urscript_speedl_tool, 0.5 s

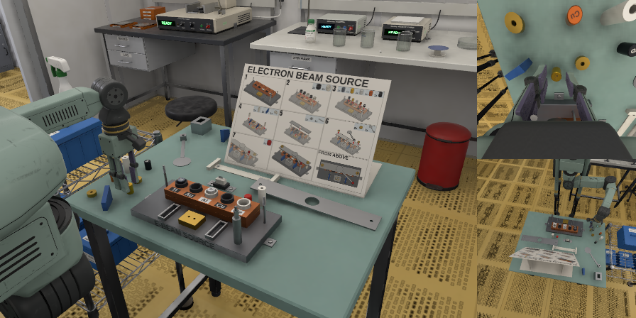R -324 555 904, 0 100 0, 54 0 84, 34. Base. Camera 595, -2 49 87, 100 5 0

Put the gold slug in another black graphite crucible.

speedl(in_tool([0.000, 0.000, 0.001, 0.00, 0.00, 0.00]), a=5)
rq_move(223)
set_base([0.000, 0.000, 0.000])
